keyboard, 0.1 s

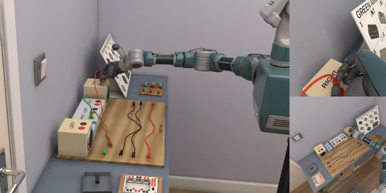R -173 634 1724, -66 73 -16, -24 -1 97, 2, tips 18 33 107, 20 55 109, 6 45 63, -10 43 55, -22 42 50. Base. Camera 776, 2 38 92, 100 -6 0

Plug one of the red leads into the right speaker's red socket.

> f1 j1 x2
